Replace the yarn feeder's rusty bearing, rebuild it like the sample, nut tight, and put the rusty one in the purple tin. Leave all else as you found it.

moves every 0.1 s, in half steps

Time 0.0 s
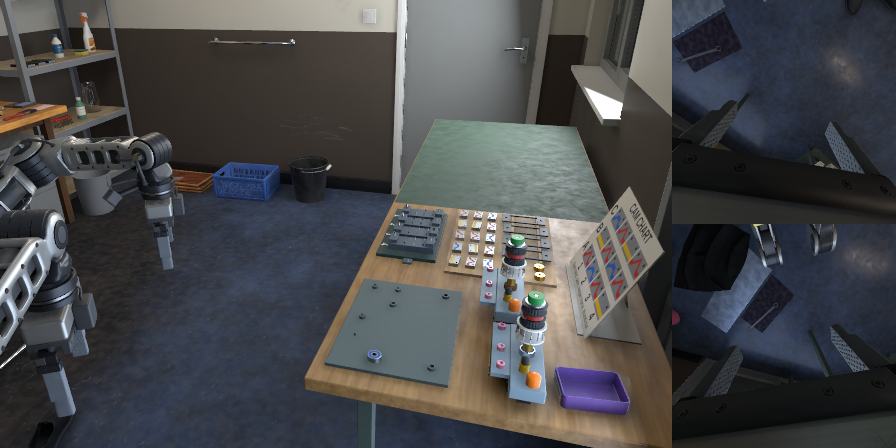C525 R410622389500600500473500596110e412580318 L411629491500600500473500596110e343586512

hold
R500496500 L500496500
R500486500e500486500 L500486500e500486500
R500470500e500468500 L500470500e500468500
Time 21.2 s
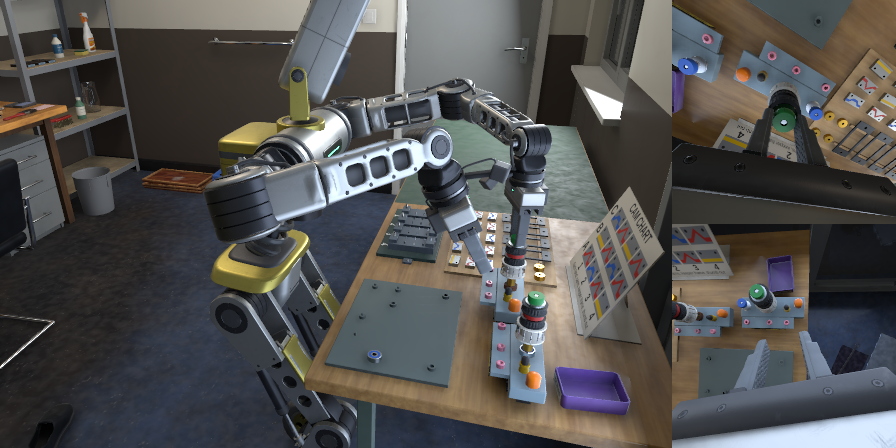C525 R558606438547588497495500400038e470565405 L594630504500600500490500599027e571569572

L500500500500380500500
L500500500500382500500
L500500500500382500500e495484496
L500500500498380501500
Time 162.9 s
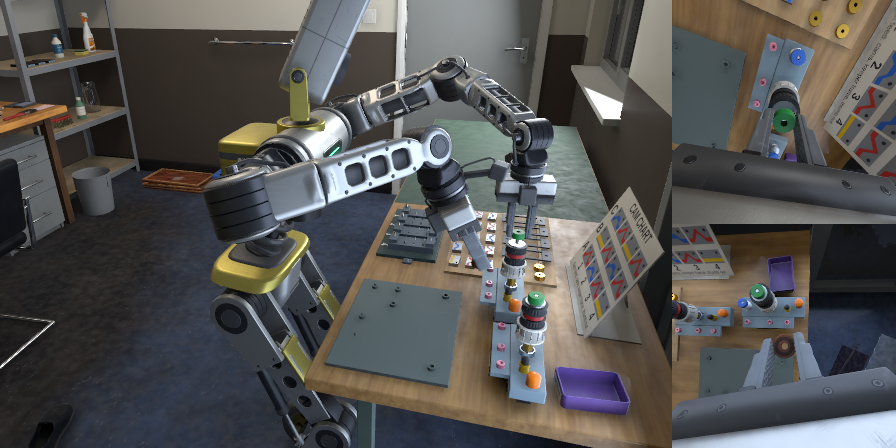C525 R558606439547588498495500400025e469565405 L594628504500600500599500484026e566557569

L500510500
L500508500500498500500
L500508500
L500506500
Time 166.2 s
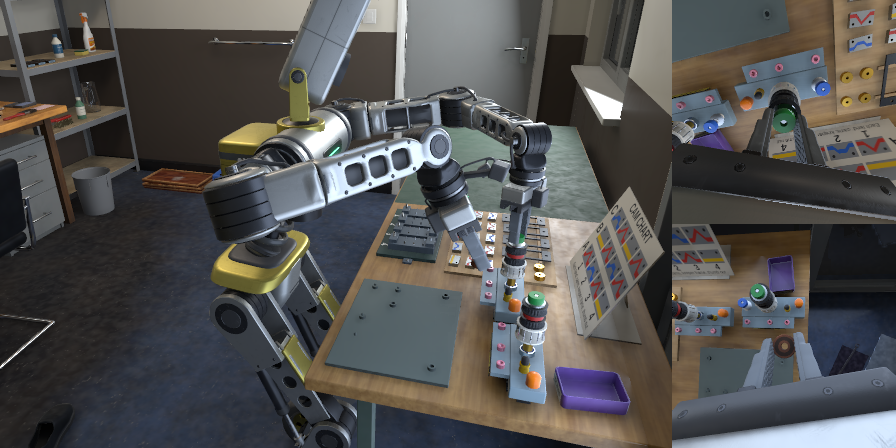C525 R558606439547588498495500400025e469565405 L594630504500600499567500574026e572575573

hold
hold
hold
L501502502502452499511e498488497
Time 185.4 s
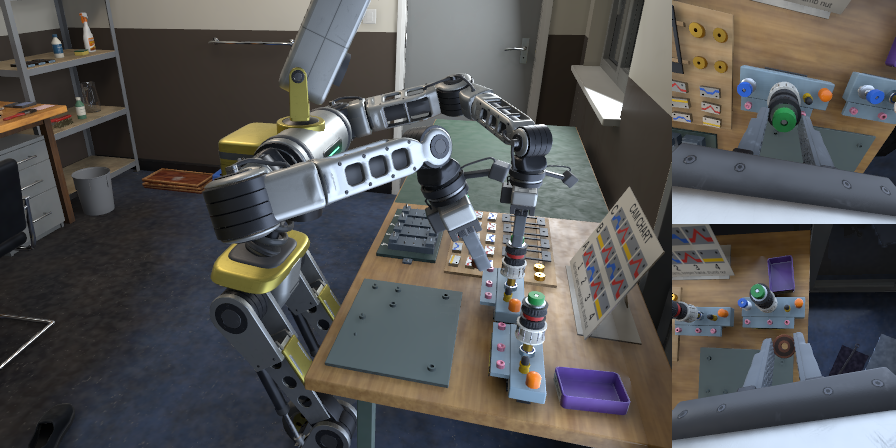C525 R558606439547588498495500400025e469565405 L594630504500600500478500402037e571567571

L500500500500388500500e492478495
L500500500500386500500
L500498500500386500500
L500500500500394500500
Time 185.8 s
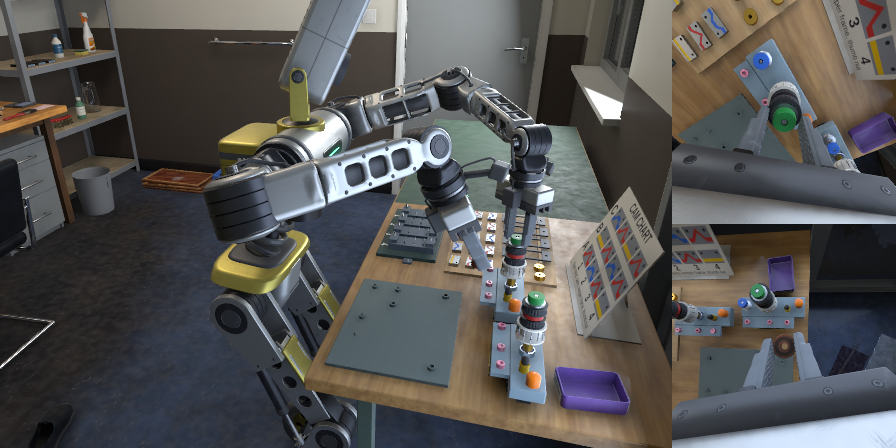C525 R558606439547588498495500400025e469565405 L594630504500600500549500413037e569563570

L502500499500434500500
L500500500500476500500
hold
hold
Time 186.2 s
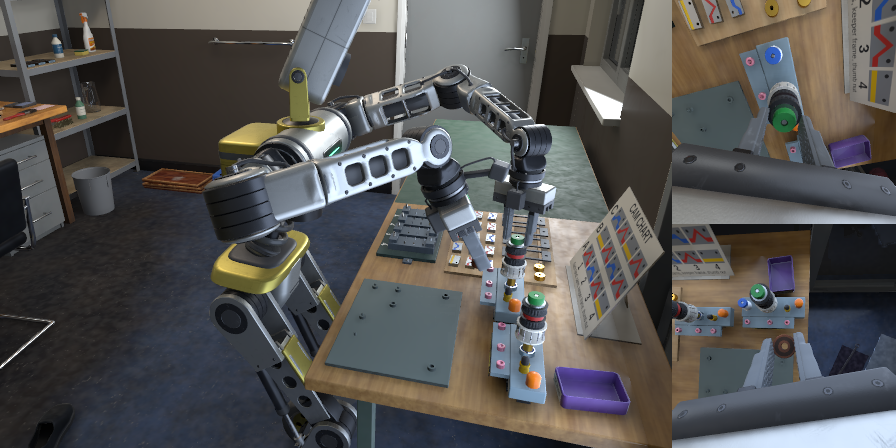C525 R558606439547588498495500400025e469565405 L594630504500600500572500431037e569562570

L500500500500544500475
L500500500500586500500
L500500500500602500500
L500500500500604500500
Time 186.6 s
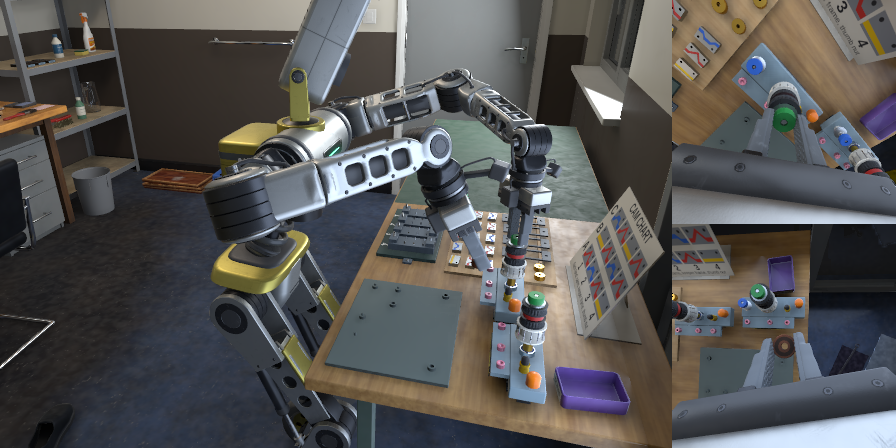C525 R558606439547588498495500400025e469565405 L594630504500600500531500405026e570564571

L500500500500604500500
L500500500500604500500
L500500500500604500500
L500500500500604500500
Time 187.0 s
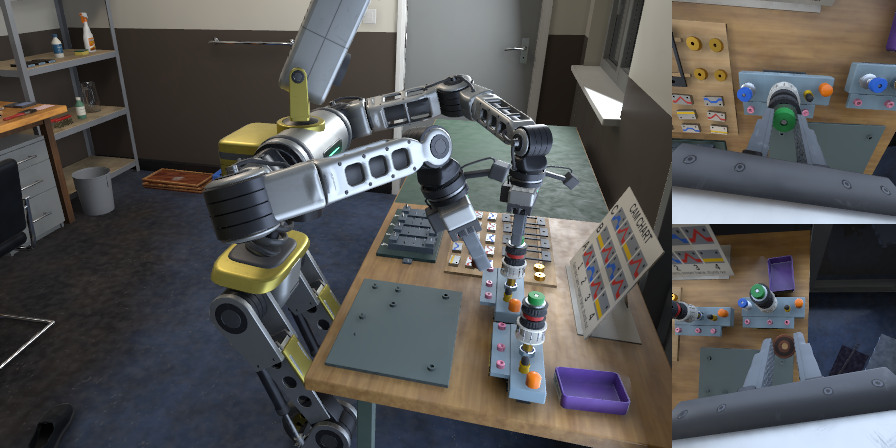C525 R558606439547588498495500400025e469565405 L594630504499600500456500410026e571567571

L500500500500604500500
L500500500500604500500
L500500500499604498500e501502502
L500500500499604498500
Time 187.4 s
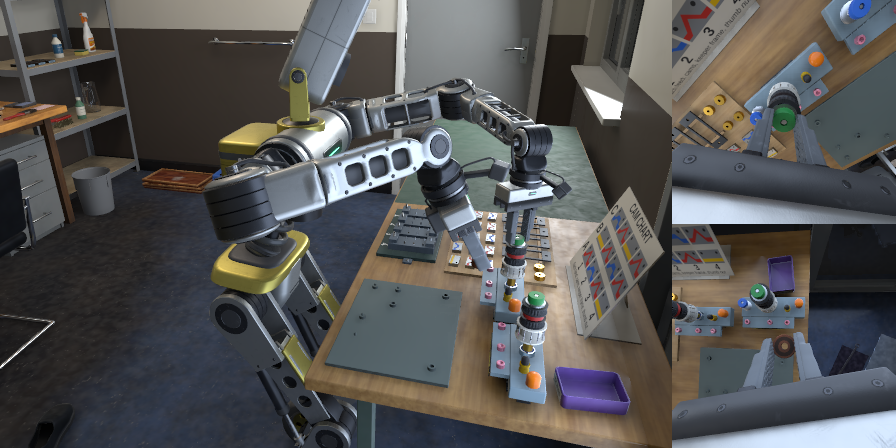C525 R558606439547588498495500400025e469565405 L594630504500600500403500475026e571569572

L500500500500606500500
L500500500500606500500
L500500500500604500500
L500500500500604500500
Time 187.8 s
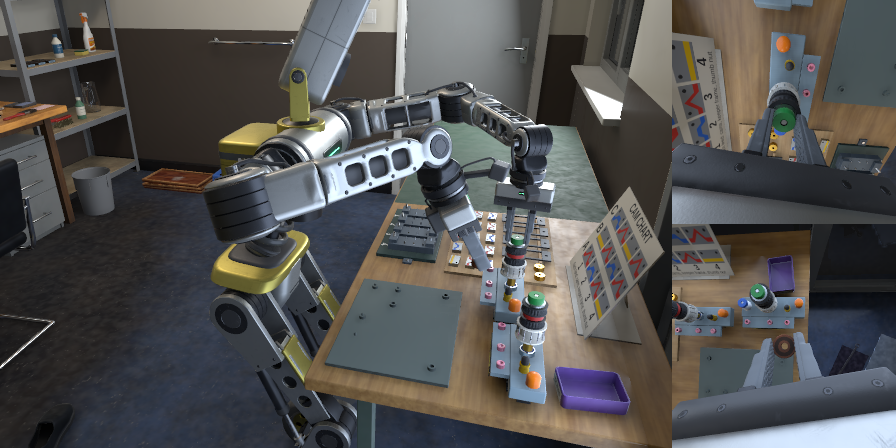C525 R558606439547588498495500400025e469565405 L594630504499600500409499541026e572571572

L500500500500604500500
L500500500500604500500
L500500500499604498500
L500500500499604498500
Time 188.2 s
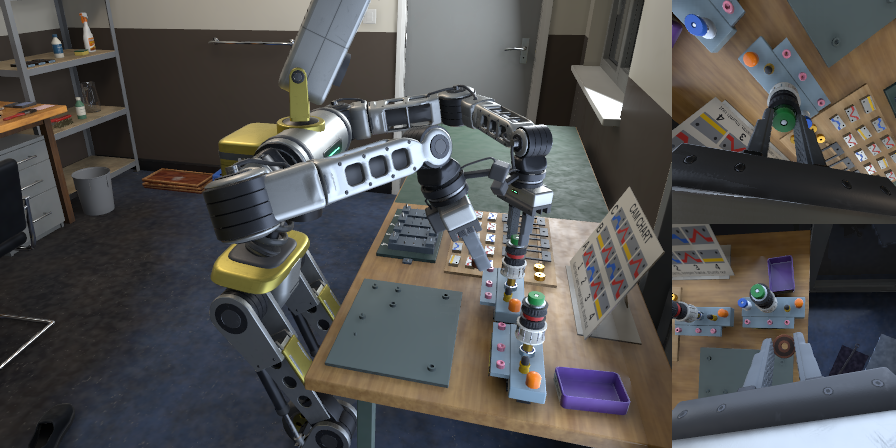C525 R558606439547588498495500400025e469565405 L594630504500600500463500593026e572574572

L500500500500604500500
L500500500500606500500e499498503
L500500500500606500500
L500500500500602500500
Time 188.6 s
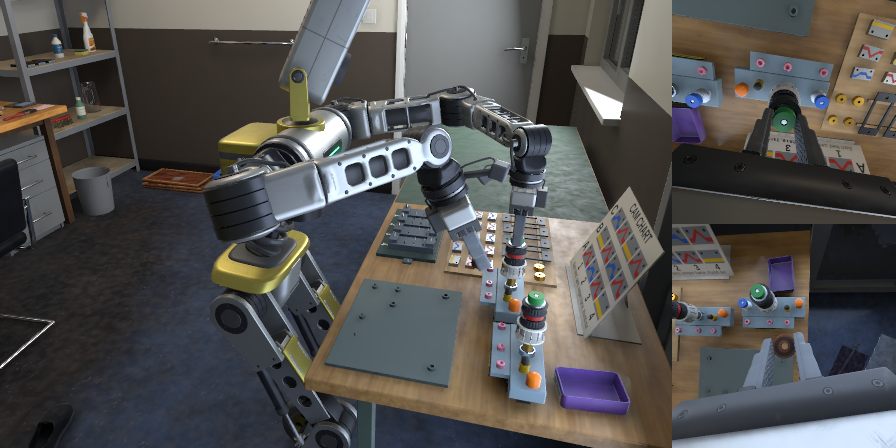C525 R558606439547588498495500400025e469565405 L594630504500600500545500589028e572574572

R497490499 L500500500500466500500
hold
hold
hold
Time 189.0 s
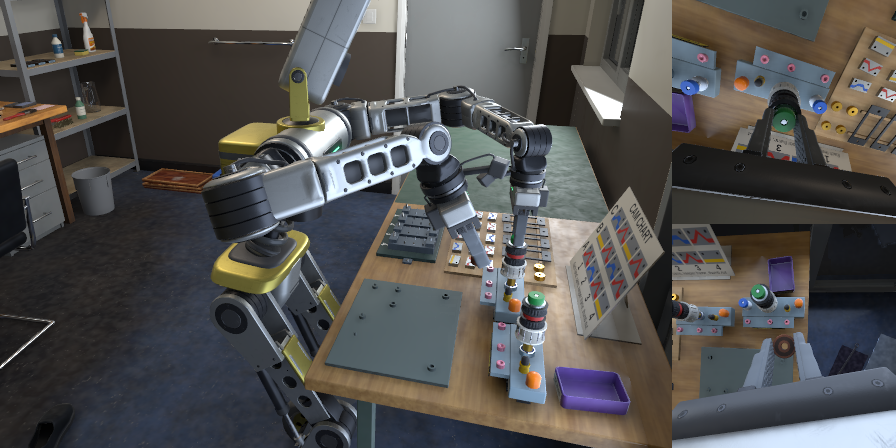C525 R558605439547588498495500400025e469565405 L594630504500600500522500598026e572574572

hold
L500500500500524500500
L500500500500548500500
L500500500500558500500
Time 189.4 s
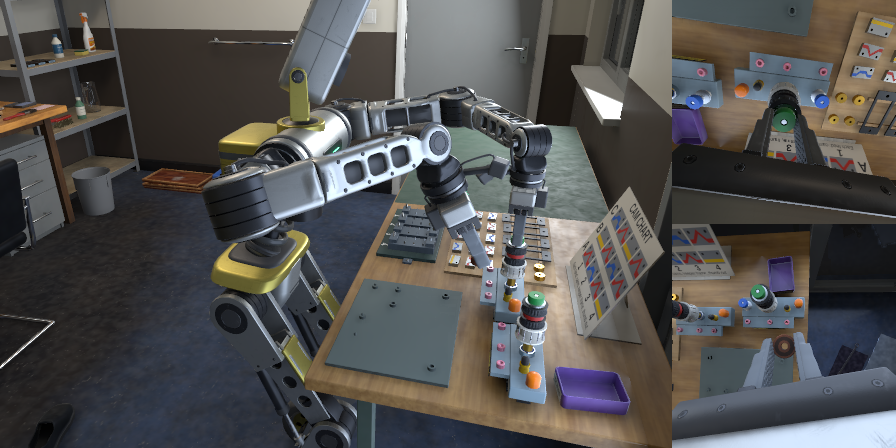C525 R558605439547588498495500400025e469565405 L594630504500600500542500591026e572575572

L500500500500560500500
L500500500500560500500
L500500500500556500500
L500500500500538500500
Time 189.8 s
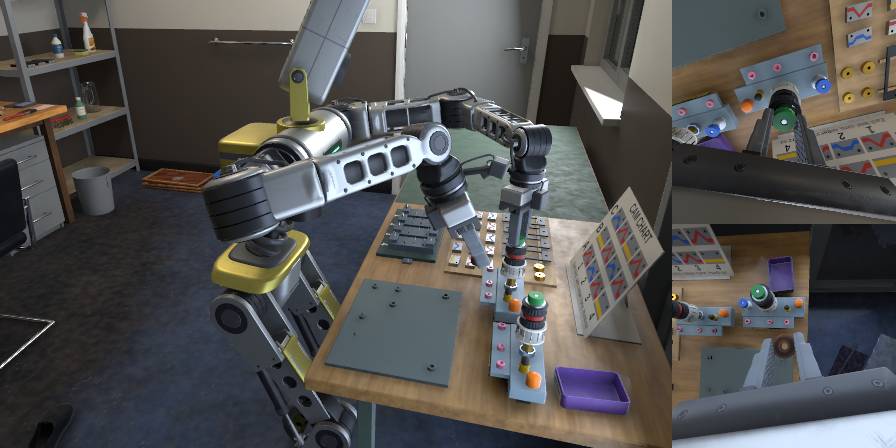C525 R558605439547588498495500400025e469565405 L594630504500600500574500568027e572576572

hold
hold
R514506501 L500500500500502500510
R532516499499498503500 L500498500500502500509
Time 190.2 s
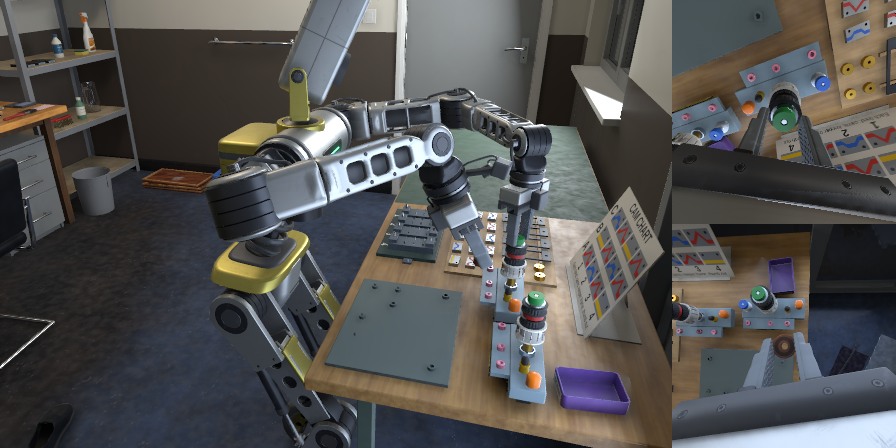C525 R560606439547588498495500400025e470565405 L594630504500600500576500565037e573576572

R558530495500494504500 L500482500
R580550493500492504500 L499462503
R594556492499492506500 L498438508
R596554493499492506500e591496529 L497426518
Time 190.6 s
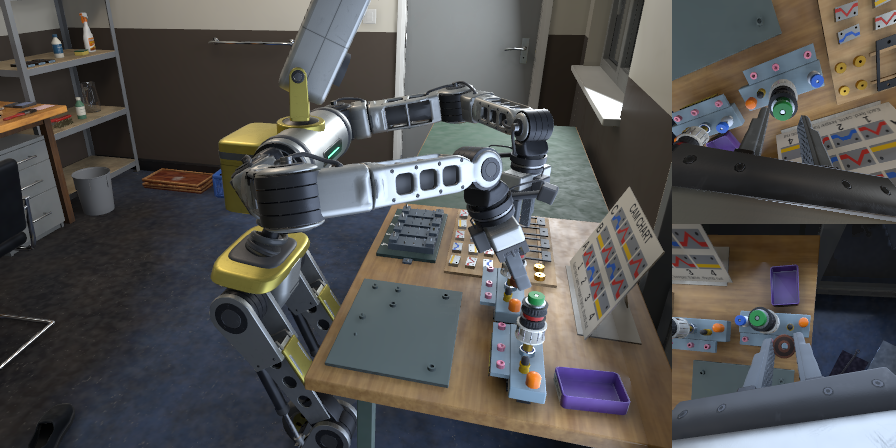C525 R577616437542591500501500400025e485564408 L594621505500600500576500565036e572572573

R596548493499492506500 L491430543
R596548493500492504500 L486442569
R597548494500492504500 L483454588
R596548493499492506500 L481462591e489480589
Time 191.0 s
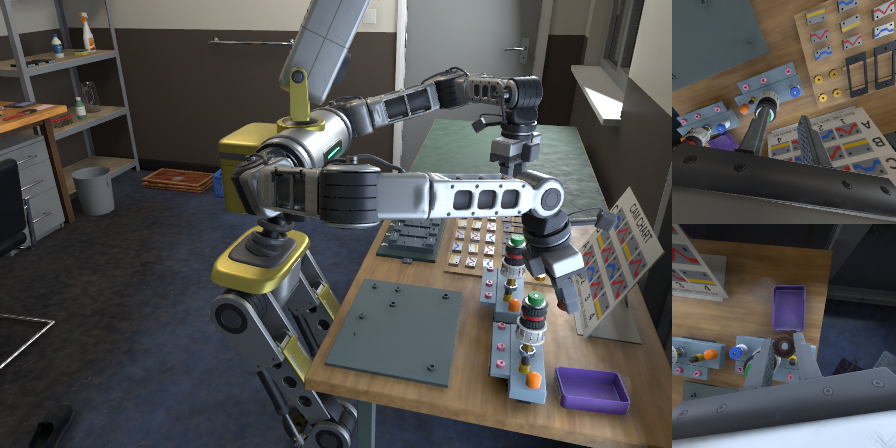C525 R595625436539592502506500400025e504567416 L592610517501600500576500565036e571566586

R595548491499492506500 L485472575
R589552492499492506500 L488480550
R570566495 L495490522
R547580497501496502500 L498498508
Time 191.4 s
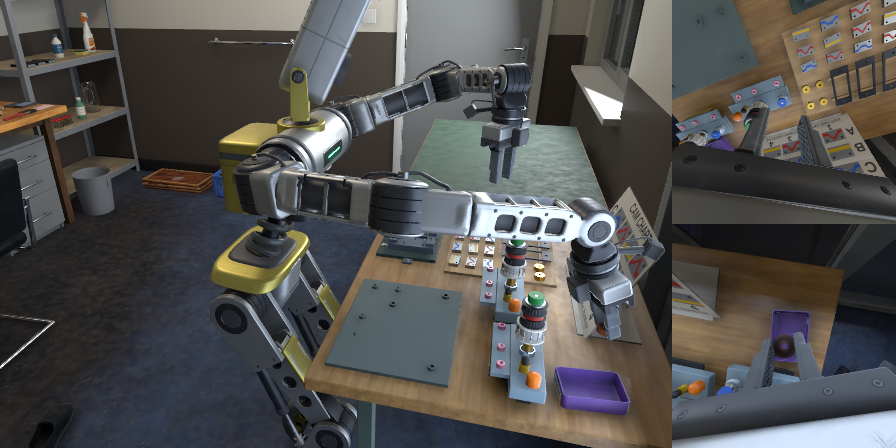C525 R614640435534594504511500401025e522578430 L589605529500600500576500565036e569564597

R524590497500498500500
R508594498
R501574497
R500548500
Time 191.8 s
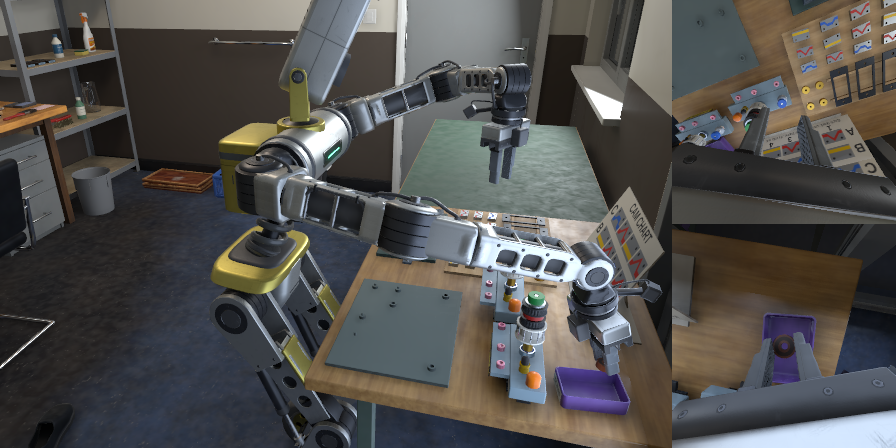C525 R616657434534594504512500401025e527589435 L589605529500600500576500565036e569564597

R501522502
R500508500
hold
hold
R497512499
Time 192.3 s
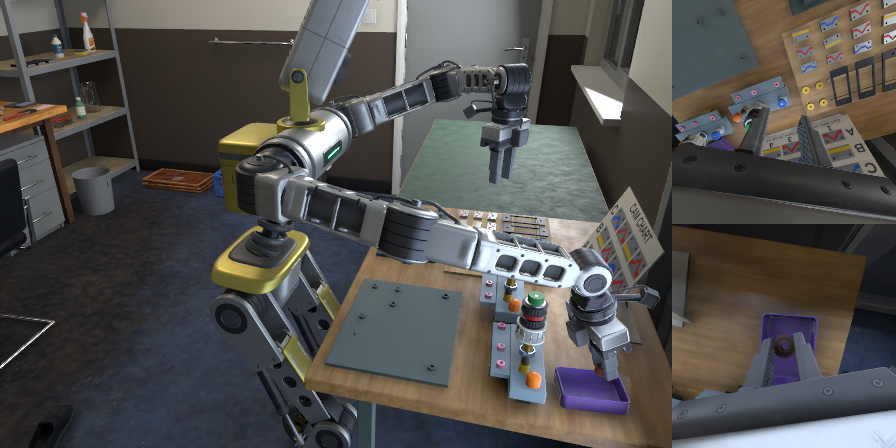C525 R616659434534594504512500401025e527591436 L589605529500600500576500565036e569564597

R496528498
R495548496
R496556498
R498544501
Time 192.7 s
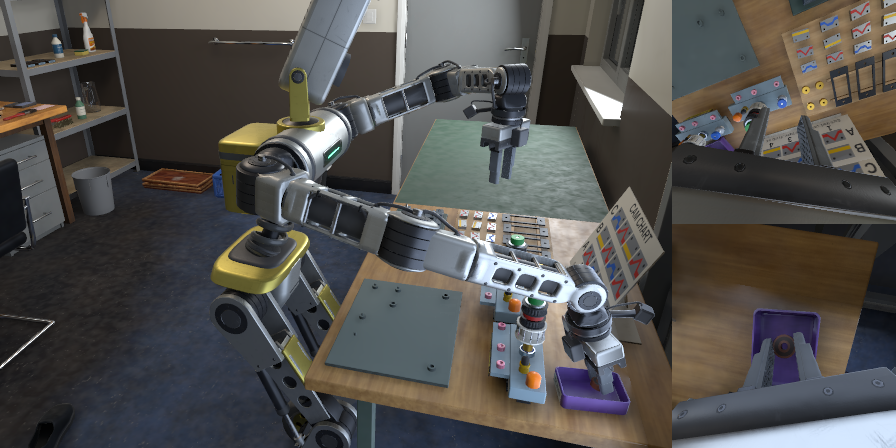C525 R615668433534594504512500401025e527596437 L589605529500600500576500565036e569564597

R500526500
hold
R500504500
hold
R500500500
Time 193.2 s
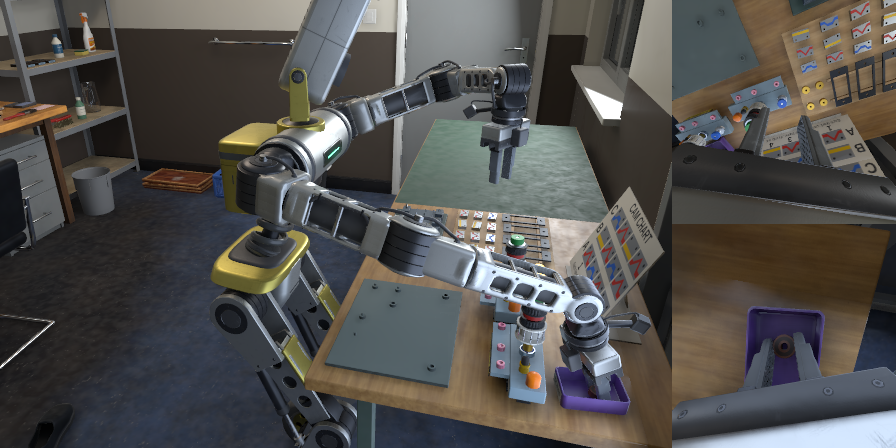C525 R615671434534594504512500401025e528598439 L589605529500600500576500565036e569564597

R500500500500500500510
R500500500501500502508
R500498500
R500486500
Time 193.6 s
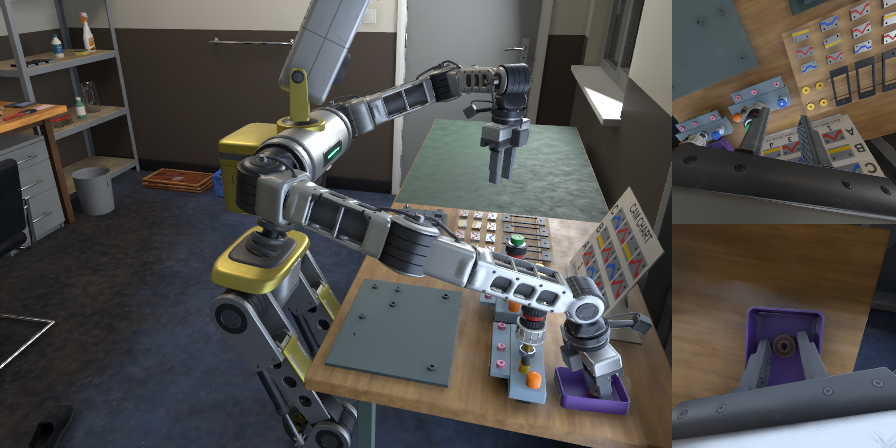C525 R615671433534594504512500401033e528599439 L589605529500600500576500565036e569564597

R500468500
R500442500
R500420500
R500404500
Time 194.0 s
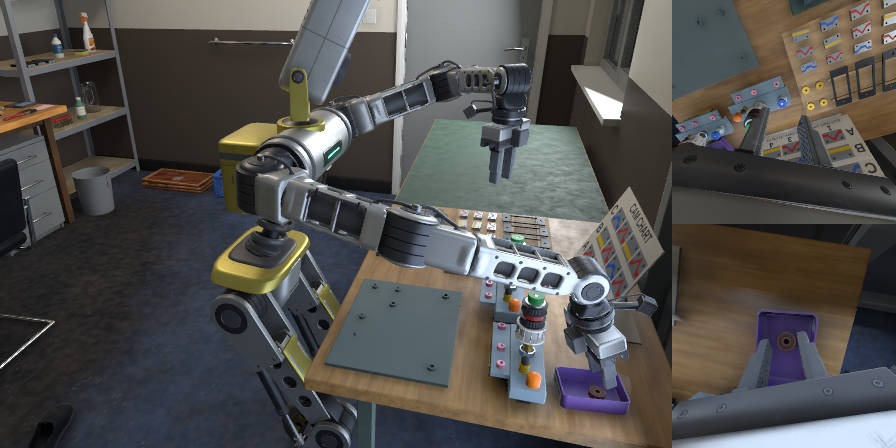C525 R615662434534594504512500401033e526591435 L589605529500600500576500565036e569564597

R498400501
R496400500
R489402502e484438486
R478404506
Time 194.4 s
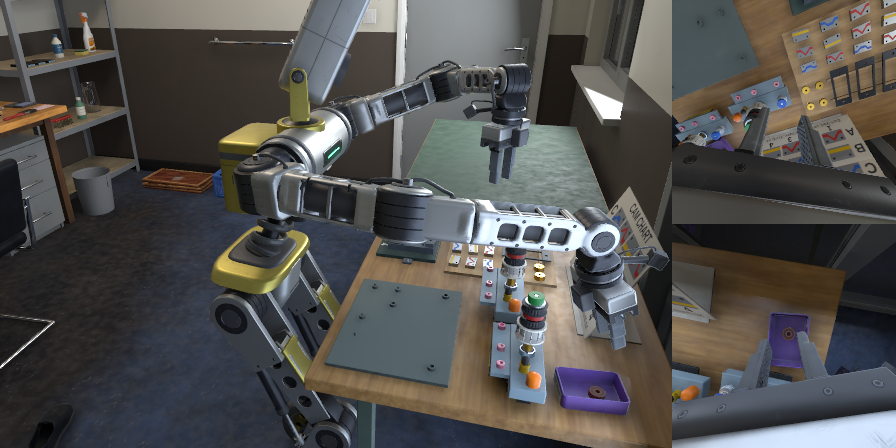C525 R614638434534594504512500401033e524579432 L589605529500600500576500565036e569564597

R466410509
R459416513
R459424513
R466442509
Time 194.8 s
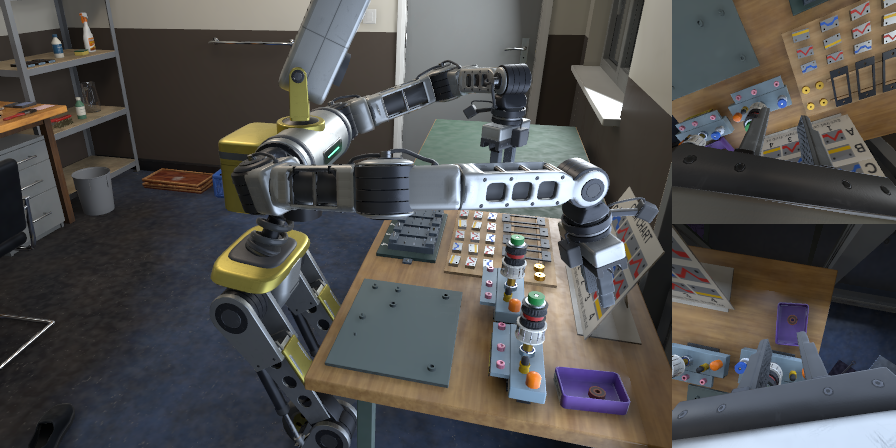C525 R606620436534594504512500401033e516567426 L589605529500600500576500565036e569564597

R478464506
R490484504
hold
hold
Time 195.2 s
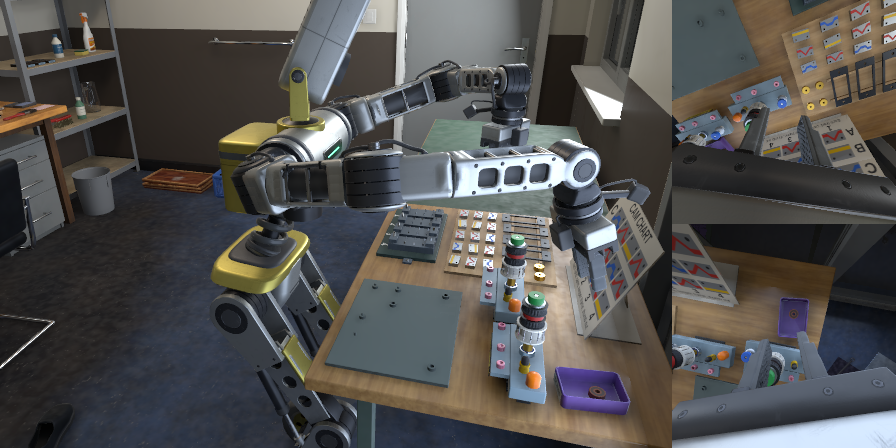C525 R603615437534594504512500401033e513565424 L589605529500600500576500565036e569564597

hold
hold
hold
hold
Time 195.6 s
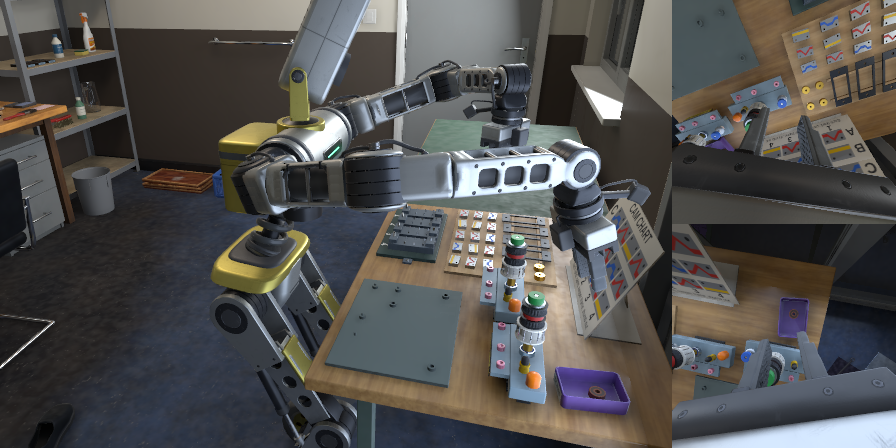C525 R603615437534594504512500401033e513565424 L589605529500600500576500565036e569564597

hold
hold
hold
hold
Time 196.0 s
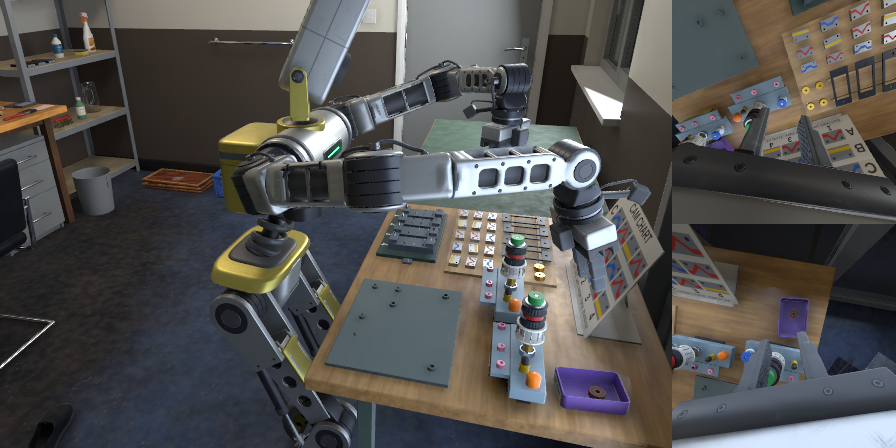C525 R603615437534594504512500401033e513565424 L589605529500600500576500565036e569564597

done
